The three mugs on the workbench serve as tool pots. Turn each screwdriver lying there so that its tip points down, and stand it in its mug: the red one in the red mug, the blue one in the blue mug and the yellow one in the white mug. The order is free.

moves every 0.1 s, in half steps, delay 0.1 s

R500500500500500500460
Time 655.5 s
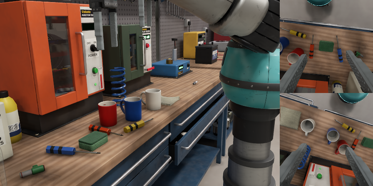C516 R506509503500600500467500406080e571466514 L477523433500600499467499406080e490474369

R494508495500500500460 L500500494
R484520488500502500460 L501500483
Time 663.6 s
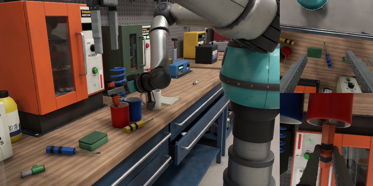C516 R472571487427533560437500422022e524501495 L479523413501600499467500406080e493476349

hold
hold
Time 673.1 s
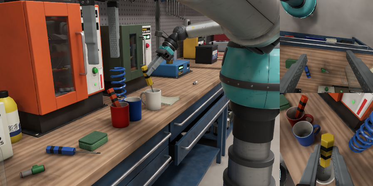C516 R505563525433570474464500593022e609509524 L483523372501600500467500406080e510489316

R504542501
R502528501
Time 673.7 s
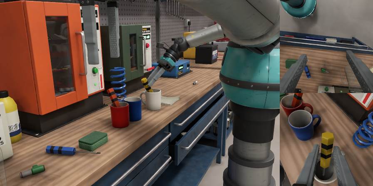C516 R505572525433569474464500593032e608509524 L484523372501600500467500406080e510489316

hold
hold
R507490502500500500524 L491510511501500502476
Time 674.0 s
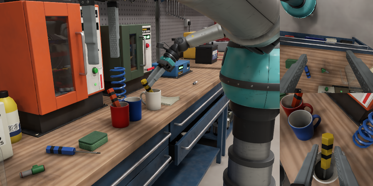C516 R505572525433570474464500593032e608509524 L483523372501600500467500406080e510489316

R516478506e520504490 L480520525501498502500
R529458512e535510483 L465536544501496502500
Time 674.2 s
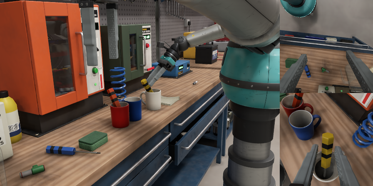C516 R507570526433570474464500593043e610509524 L482525374500600500467500406080e509489317

R540442515 L453550558501496504500
R547430517 L447558566502496506500
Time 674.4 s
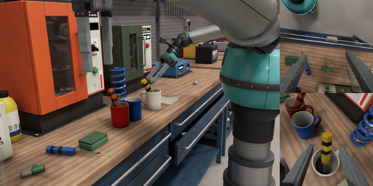C516 R511563528433569475464500593056e615510522 L477531380499600500469500405070e505488321

R549426517499500498500 L443560569504496505500
R545428518 L442564572504494505500
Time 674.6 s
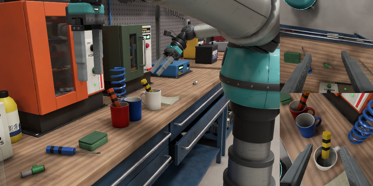C516 R517555529433570475464500593056e620511519 L471537387497600500470500405056e500489327

R538438516 L442564572502494506500
R526456511 L443564569502496506500
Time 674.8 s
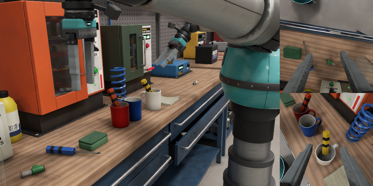C516 R521548531433570475464500593056e622511518 L464544395496600501472499404056e495490333

R516472506 L443564569504496505500e464512563
R507486502 L443566569504496505500
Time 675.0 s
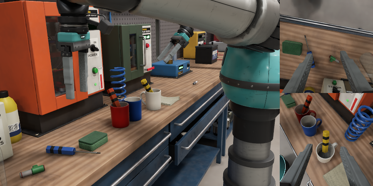C516 R523545532433570475464500593056e623511517 L458551402494600501474500404056e491491340

L443568567502496506500
L445570567502496506500
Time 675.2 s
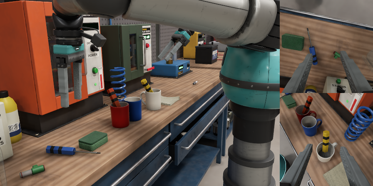C516 R523545532433570474464500593056e624511517 L454556407493600502475500403056e489492344

L446570564502496506500
L446572562502496506500
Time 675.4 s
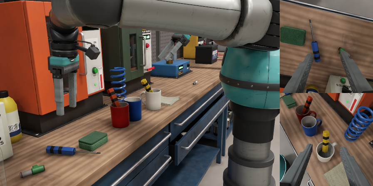C516 R523545532433570474464500593056e624511517 L447566416491600502476499403056e484498356

L447574560504496505500
L455572551503496503500
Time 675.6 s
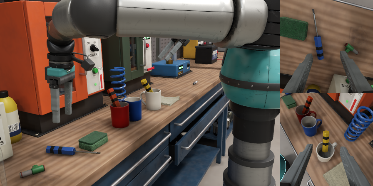C516 R523545532433570474464500593056e624511517 L441574422490599502478500403056e483503364

L464564540501498504500
L476550526e502526541
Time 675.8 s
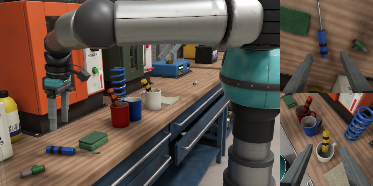C516 R523545532433570474464500593056e624511517 L437581426489599502478500402056e483508371

L485534513e501516525
L493516504e502506508
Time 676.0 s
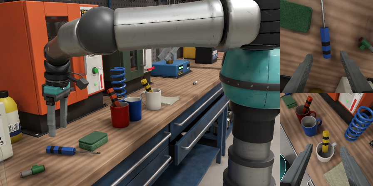C516 R523545532433570474464500593056e623511517 L435585428488599502478500402056e483509375

hold
hold
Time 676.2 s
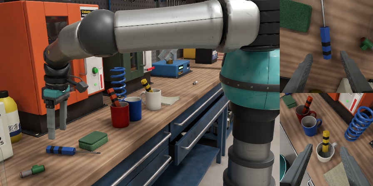C516 R523544532433570474464500593056e623510517 L435586428488599503478500402056e483509375

hold
L498514501
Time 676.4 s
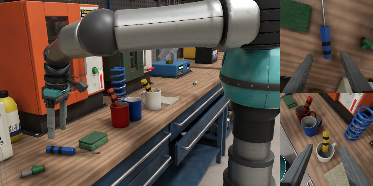C516 R523545532433570474464500593056e624510517 L435586428488599502478500402056e483510375

L496530499
L496546499
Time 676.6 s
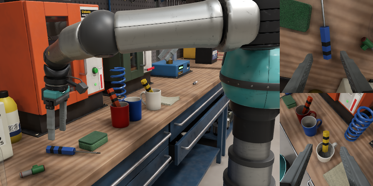C516 R523545532433570474464500593056e624510517 L435588428488599502478500402056e483510375

L494552502
L496548501
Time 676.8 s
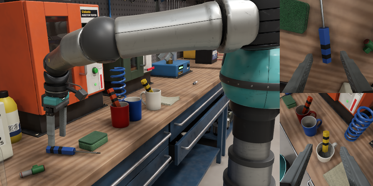C516 R523545532433570474464500593056e624510517 L434595428488599502478500402056e483515377

L496538501500500500479
L496526501
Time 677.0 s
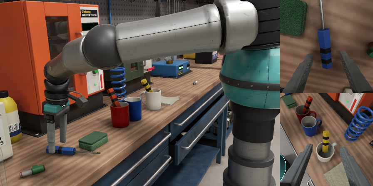C516 R523545532433570474464500593056e624510517 L434598428488599502478500402056e484517378

L498516501
L498506501
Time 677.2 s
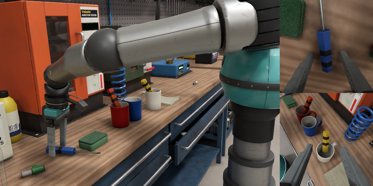C516 R523545532433570474464500593056e624510517 L434601428488599502478500402056e484519380

hold
L500500500
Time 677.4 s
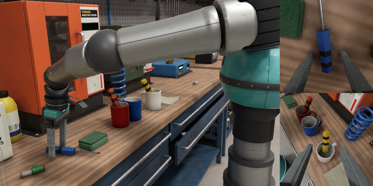C516 R523545532433570474464500593056e624510517 L434601428488599502478500402050e484519380

L500500500500500500460
L500500500500500500460
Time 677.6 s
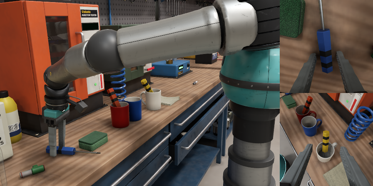C516 R523545532433570474464500593056e624510517 L434601428488599502478500402032e484519380

hold
hold
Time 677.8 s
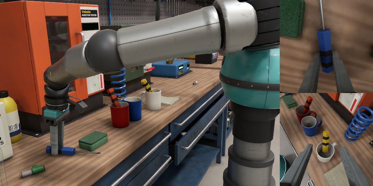C516 R523545532433570474464500593056e624510517 L434601428488599502478500402023e484519380

hold
hold
L502486499
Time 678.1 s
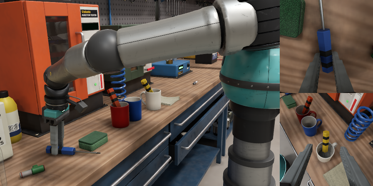C516 R523545532433570474464500593056e624510517 L434601428488599502478500402022e484519380

L505468503
L511442516501500502500
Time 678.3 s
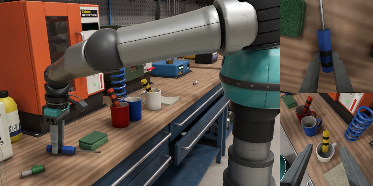C516 R523545532433570474464500593056e624510517 L434598428488599502478500402022e484517379

L519424530502504506500e493448490
L530416545504510513500
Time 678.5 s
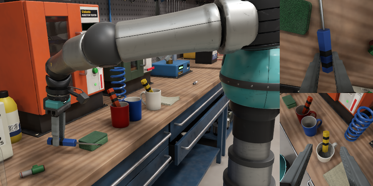C516 R523545532433570474464500593056e624510517 L436590432486599503477500403022e483512377

L537418556506514519500
L543426567507518523500
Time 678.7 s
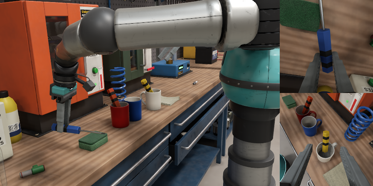C516 R523545532433570474464500593056e624510517 L439583436481598505474500404022e483509376

L545434572510520526500
L545442574511520528500e505460509
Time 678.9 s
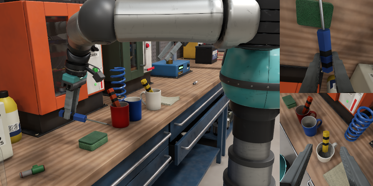C516 R523545532433570474464500593056e623510517 L444574445470595511465500406022e483502376

L545446574512522528500e505464517
L545452574514522527500e506472519
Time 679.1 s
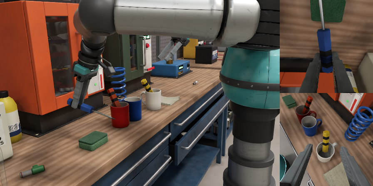C516 R523545532433570474464500593056e623511517 L449568453461591518458500409022e483498378

L545456572514522527500
L544460570516522525500
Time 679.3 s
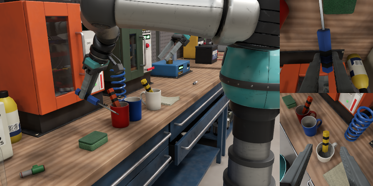C516 R523545532433570474464500593056e624511517 L454563461454585526450500413022e484496380

L544460570518522524500
L544464570518522526500
